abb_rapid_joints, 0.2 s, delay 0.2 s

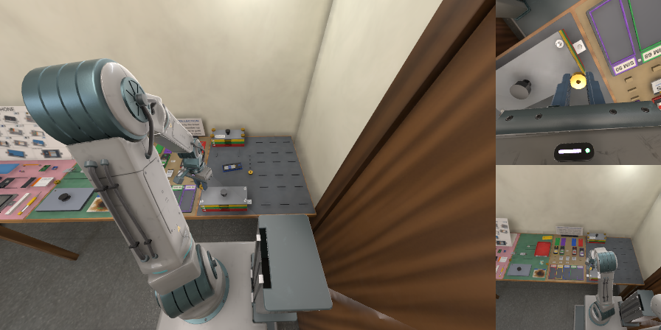R joints 65 17 -18 131 10 34 -158, 116 -359 102, 1 0 -100, 92 -40 1, 22. Torso joints 545. Base. Head -91 47. Camera -78 70 704, -1 -68 -74, -100 2 0
MoveAbsJ [64.9,16.7,-18.4,131.0,10.1,33.5,-157.7], vmax, fine, tool0;
g_MoveTo 22.4;
Set_torso [545.2];
Set_base [0.0,0.0,0.0];
Set_head [-91.2,47.4];

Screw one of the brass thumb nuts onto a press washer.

MoveAbsJ [65.2,18.2,-18.2,130.4,10.2,32.2,-157.9], vmax, fine, tool0;
g_MoveTo 16.1;
Set_head [-91.1,47.4];
